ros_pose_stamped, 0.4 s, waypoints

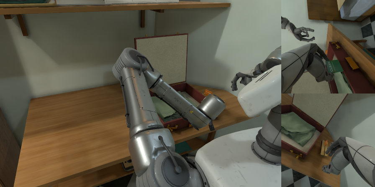R 516 -392 183, 0 0 -100, 100 5 0, 43, tips 14 21 134, 25 80 135, 7 80 135, -11 43 71. L 489 -140 134, 76 15 -63, -19 98 0, 30, tips 13 -18 134, 17 -80 135, 7 -48 70, -11 -46 62. Base. Camera -123 355 659, 82 -25 -52, -28 -96 1
right_pose: {position: {x: 0.5164, y: -0.3920, z: 0.1830}, orientation: {x: -0.689, y: -0.725, z: 0.000, w: 0.000}}
right_gripper: {position: 0.0427}
right_thumb: {thumb_x: 0.0138, thumb_y: 0.0214, thumb_z: 0.1344}
right_index: {index_x: 0.0255, index_y: 0.0804, index_z: 0.1355}
right_middle: {middle_x: 0.0067, middle_y: 0.0802, middle_z: 0.1352}
right_ring: {ring_x: -0.0107, ring_y: 0.0431, ring_z: 0.0712}
left_pose: {position: {x: 0.4894, y: -0.1395, z: 0.1342}, orientation: {x: -0.086, y: 0.900, z: 0.041, w: 0.426}}
left_gripper: {position: 0.0299}
left_thumb: {thumb_x: 0.0131, thumb_y: -0.0177, thumb_z: 0.1344}
left_index: {index_x: 0.0166, index_y: -0.0795, index_z: 0.1354}
left_middle: {middle_x: 0.0069, middle_y: -0.0482, middle_z: 0.0698}
left_ring: {ring_x: -0.0110, ring_y: -0.0457, ring_z: 0.0622}
base: {forward: 0.0000, left: 0.0000, turn_left: 0.000}

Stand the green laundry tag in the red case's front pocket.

right_pose: {position: {x: 0.5164, y: -0.3919, z: 0.1830}, orientation: {x: -0.689, y: -0.725, z: 0.000, w: 0.000}}
right_gripper: {position: 0.0429}
right_thumb: {thumb_x: 0.0140, thumb_y: 0.0211, thumb_z: 0.1344}
right_index: {index_x: 0.0254, index_y: 0.0805, index_z: 0.1354}
right_middle: {middle_x: 0.0066, middle_y: 0.0803, middle_z: 0.1351}
right_ring: {ring_x: -0.0108, ring_y: 0.0431, ring_z: 0.0713}
left_pose: {position: {x: 0.4889, y: -0.1399, z: 0.1105}, orientation: {x: -0.087, y: 0.900, z: 0.041, w: 0.426}}
left_gripper: {position: 0.0148}
left_thumb: {thumb_x: 0.0141, thumb_y: -0.0254, thumb_z: 0.1329}
left_index: {index_x: 0.0172, index_y: -0.0723, index_z: 0.1344}
left_middle: {middle_x: 0.0069, middle_y: -0.0483, middle_z: 0.0697}
left_ring: {ring_x: -0.0109, ring_y: -0.0449, ring_z: 0.0627}
base: {forward: -0.0001, left: 0.0005, turn_left: -0.001}
